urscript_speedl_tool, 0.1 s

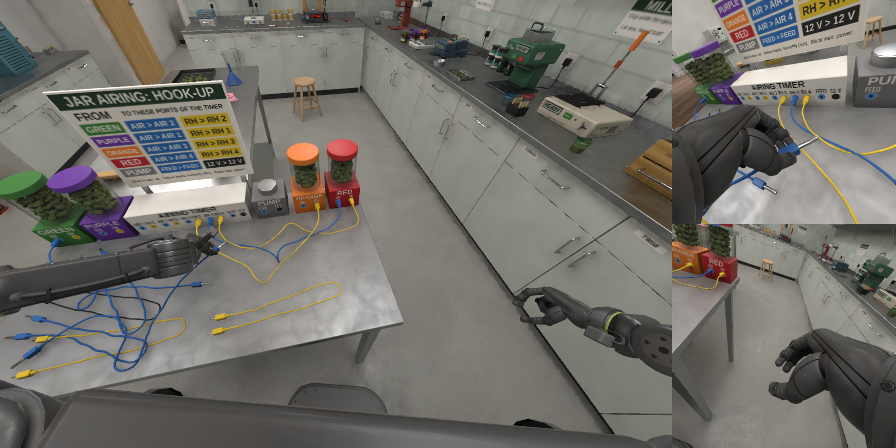R 420 511 174, -37 93 6, 16 0 99, 21, tips 12 22 104, 20 56 105, 5 56 105, -8 34 55, -18 33 50. L -350 534 351, 22 93 29, 78 1 -62, 8, tips 12 -30 104, 19 -50 105, 5 -51 104, -9 -35 47, -18 -35 43. Base. Head 4 50. Camera 652, 0 77 64, 100 0 0

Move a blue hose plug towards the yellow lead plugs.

speedl(in_tool([0.000, 0.000, 0.000, 0.00, 0.00, 0.00]), a=5) # right
rq_move(189) # right
set_thumb([0.000, 0.000, 0.000]) # right
set_index([0.000, 0.000, 0.000]) # right
set_middle([0.000, 0.000, 0.000]) # right
set_ring([0.000, 0.000, 0.000]) # right
set_little([0.000, 0.000, 0.000]) # right
speedl(in_tool([-0.002, 0.213, 0.120, -0.23, 0.00, 0.58]), a=5) # left
rq_move(255) # left
set_thumb([0.000, 0.000, 0.000]) # left
set_index([0.000, 0.000, 0.000]) # left
set_middle([0.000, 0.000, 0.000]) # left
set_ring([0.000, 0.000, 0.000]) # left
set_little([0.000, 0.000, 0.000]) # left
set_base([0.000, 0.000, 0.00])
set_head([0.00, 0.00])
